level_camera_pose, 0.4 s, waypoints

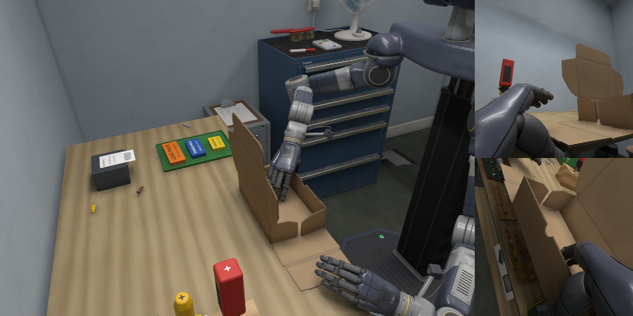R 124 666 849, -3 100 -4, -49 -4 -87, 96, tips 15 -12 123, 21 105 124, 4 106 125, -13 106 122, -28 105 102. L 194 661 524, -66 31 68, 58 79 21, 96, tips 15 12 123, 21 -106 124, 4 -107 125, -13 -107 122, -28 -104 102. Base. Camera 1480, -3 54 84, 100 6 0
R531667462497600496451496413096t500500500i500500500m500500500r500500500l500500500 L549665381434531568558579521096t500500500i500500500m500500500r500500500l500500500 B500500500

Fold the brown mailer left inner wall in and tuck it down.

R532668463500600500452500412096m502492502l500499501 L548661381438529573560577521096r500501500
